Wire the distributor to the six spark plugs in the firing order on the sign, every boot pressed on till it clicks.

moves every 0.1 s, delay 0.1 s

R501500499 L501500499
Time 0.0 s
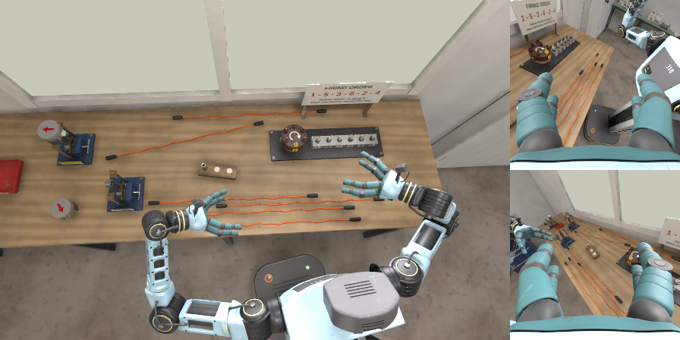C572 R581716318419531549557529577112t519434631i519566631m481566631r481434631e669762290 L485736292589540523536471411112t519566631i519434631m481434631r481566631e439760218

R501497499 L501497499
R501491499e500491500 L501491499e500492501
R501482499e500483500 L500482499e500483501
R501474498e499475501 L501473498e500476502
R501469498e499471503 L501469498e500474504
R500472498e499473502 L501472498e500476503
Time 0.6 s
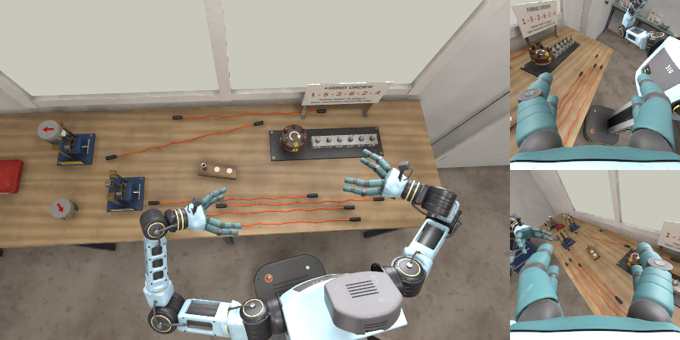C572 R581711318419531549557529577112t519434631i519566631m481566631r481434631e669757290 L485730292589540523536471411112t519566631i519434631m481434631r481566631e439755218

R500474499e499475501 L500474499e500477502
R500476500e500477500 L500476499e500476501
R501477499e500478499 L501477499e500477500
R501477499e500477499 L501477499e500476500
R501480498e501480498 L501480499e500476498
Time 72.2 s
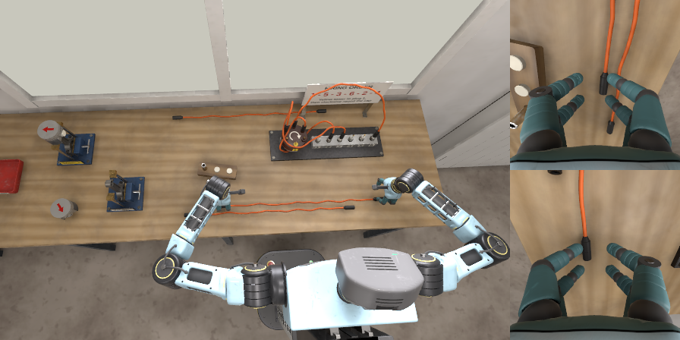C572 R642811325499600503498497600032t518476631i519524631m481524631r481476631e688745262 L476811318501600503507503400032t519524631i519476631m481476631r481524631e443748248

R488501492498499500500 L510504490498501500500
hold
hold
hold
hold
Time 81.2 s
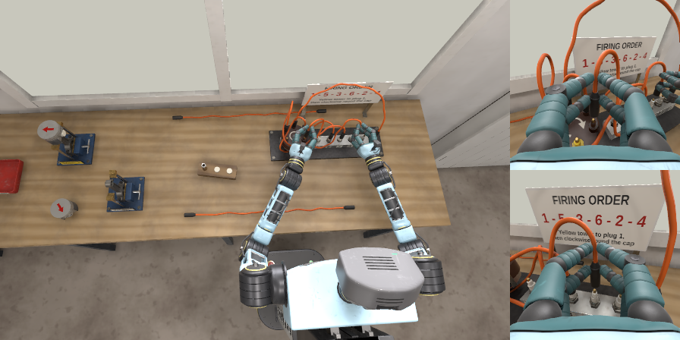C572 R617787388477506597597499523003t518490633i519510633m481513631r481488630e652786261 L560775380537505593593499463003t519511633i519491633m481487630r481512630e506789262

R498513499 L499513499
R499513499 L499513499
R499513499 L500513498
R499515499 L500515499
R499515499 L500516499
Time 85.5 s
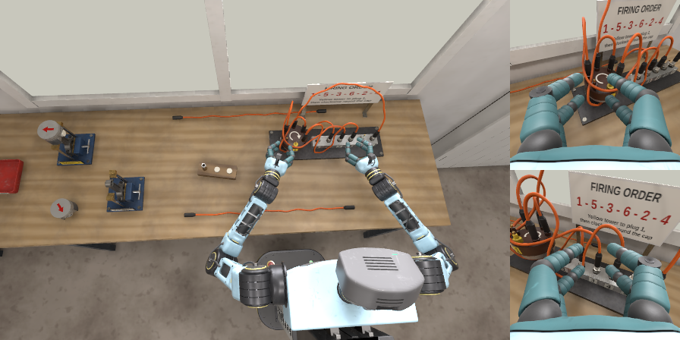C572 R606784368464525590591487540032t518476631i519524631m481524631r481476631e669775255 L533779361533537587593501464032t518524631i519476631m481476631r481524631e475784253

R460497476487486485500 L444495482483504517500
R459499476487486485500 L444496482485506517500
R460500477487486485500 L444497482486508518500
R460501476487486485500 L445498483487509517500
R461502476487486485500 L445499483488511517500
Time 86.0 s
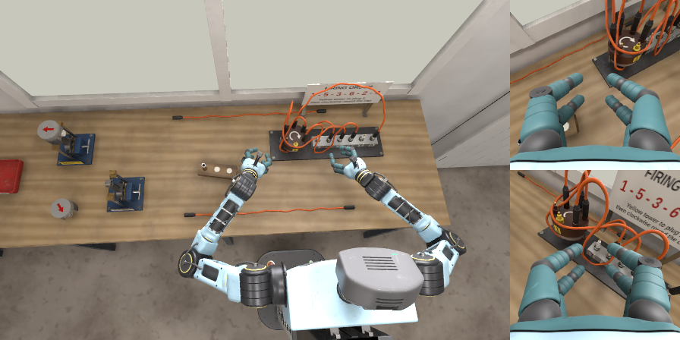C572 R589783357456550574577478560032t518476631i519524631m481524631r481476631e672768268 L509778353526564572589514456032t518524631i519476631m481476631r481524631e455768253

R463505475488487485500e478499533 L447500483488512516500
R466507474488487486500e477499531 L448501483489514516500
R472511472488487486500 L449502482489515515500
R477514469488487486500 L450504481489515515500
R487518467489487486500 L451506480489516514500
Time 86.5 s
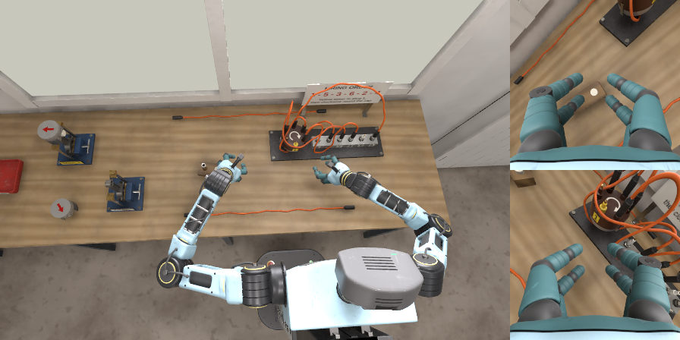C572 R573787345457572555558475578032t518476631i519524631m481524631r481476631e662768281 L486779345520581555574524437032t518524631i519476631m481476631r481524631e444751247

R497520466489488485500 L453508479489516513500
R508522467489487485500 L454511477489517512500
R517522470489487485500 L455513476489517511500
R525521473489487486500 L457517473489517511500
R529520475488487485500 L460520471489517511500
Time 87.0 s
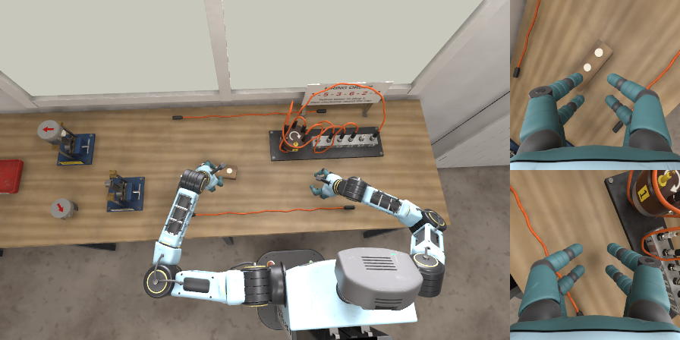C572 R572796331467588534536478591032t518476631i519524631m481524631r481476631e659768284 L464783335516592536551524417032t518524631i519476631m481476631r481524631e439739241

R533519477488487485500 L465525468488517511500
R534518478489487485500 L469528466488517510500
R535518480489487485500 L476532465488516509500
R534516482490487486500 L482533466488515509500
R532514484491488487500 L489532468489513508500
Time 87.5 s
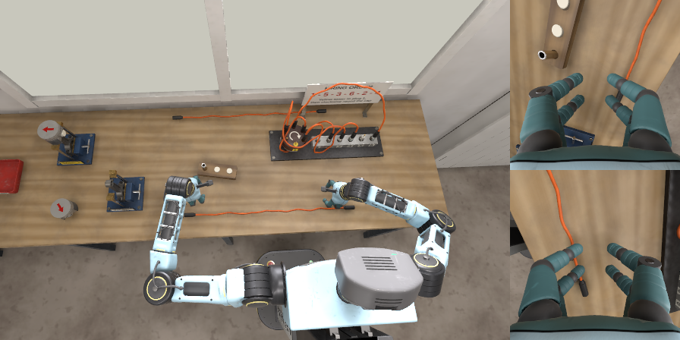C572 R586805321483598514512488598032t518476631i519524631m481524631r481476631e665764283 L449795322509598516524514404032t518524631i519476631m481476631r481524631e440741236

R530513486492490489500 L494530471490512507500
R526512487493493491500 L497527474492509505500
R524510489495495494500 L499524476494506504500
R520508491497497496500 L500520480497504503500
R516506492 L501516483498502502500
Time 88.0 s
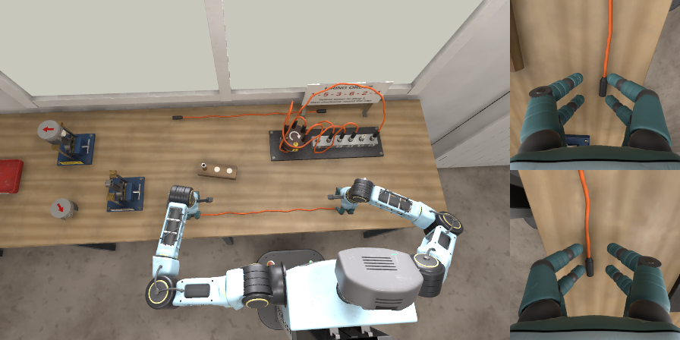C572 R599811315498600501497499600032t518476631i519524631m481524631r481476631e669762281 L446808309502600502507502400032t518524631i519476631m481476631r481524631e441744232

R510504494499499499500 L501510489
hold
R502500499
hold
hold
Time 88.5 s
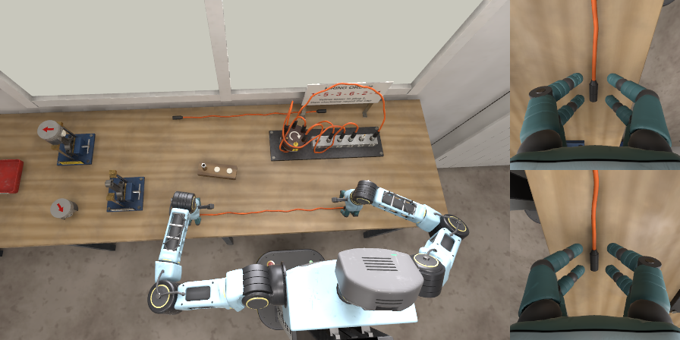C572 R603812313499600500495500600032t518476631i519524631m481524631r481476631e672761279 L446813305500600500505500400032t518524631i519476631m481476631r481524631e442746229

hold
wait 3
R501500500 L502499500
R502500500
hold
hold
